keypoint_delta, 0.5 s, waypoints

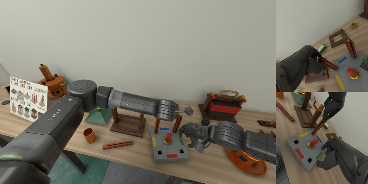R 240 518 278, 0 100 0, -42 0 91, 27, tips 14 18 124, 15 77 125, 6 44 74, -10 40 66, -21 39 60. L 116 470 381, 0 100 7, -4 7 -100, 0, tips 16 -43 121, 14 -70 126, 7 -45 63, -11 -43 56, -22 -42 51. Base. Camera 660, 0 60 80, 100 0 0

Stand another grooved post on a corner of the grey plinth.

R500500501502500495499500504t500500500i500500500m500500500l500500500 L499518499497500494498501494t505468482i511552473m500500500r500500500l500500500 B500500500
